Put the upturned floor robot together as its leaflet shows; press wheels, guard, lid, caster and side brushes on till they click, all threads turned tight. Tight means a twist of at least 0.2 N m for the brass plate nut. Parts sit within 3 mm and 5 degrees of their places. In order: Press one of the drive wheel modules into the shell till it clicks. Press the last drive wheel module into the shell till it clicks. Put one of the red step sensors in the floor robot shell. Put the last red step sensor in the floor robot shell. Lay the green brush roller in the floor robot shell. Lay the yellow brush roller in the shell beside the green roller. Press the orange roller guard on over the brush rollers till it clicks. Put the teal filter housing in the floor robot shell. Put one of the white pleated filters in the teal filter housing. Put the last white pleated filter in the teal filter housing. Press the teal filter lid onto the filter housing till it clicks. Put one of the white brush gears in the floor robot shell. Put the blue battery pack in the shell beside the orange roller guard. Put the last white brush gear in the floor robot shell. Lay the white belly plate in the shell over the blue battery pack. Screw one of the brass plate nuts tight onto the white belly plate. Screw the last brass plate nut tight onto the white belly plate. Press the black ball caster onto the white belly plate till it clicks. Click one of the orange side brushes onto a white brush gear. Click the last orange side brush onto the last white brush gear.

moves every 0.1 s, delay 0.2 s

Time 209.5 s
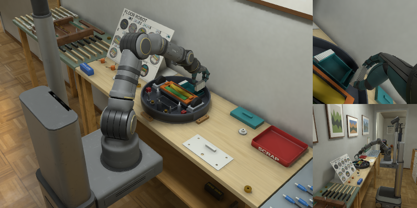C536 R553703573508599506576490564048t512509604i518568605m503569605e485622500

hold
hold
hold
hold
hold
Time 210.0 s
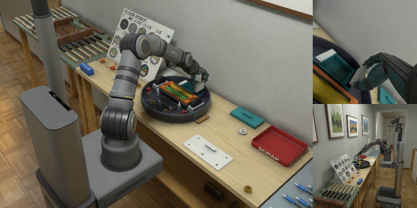C536 R553705574508599507576489564048t512509604i518568605m503569605e485623501

R500501499501500501500
R500503499502500502500t499512499i500492499
R501506499
R501506499
R500506501
R499505501
R499504501
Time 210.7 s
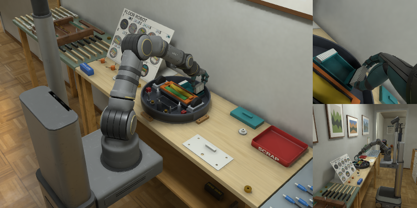C536 R553707574507599509577490563048t511509604i518568605m503569605e486623501

R500504500
R500504500t502512499m500496500
hold
R501503499
R500502499
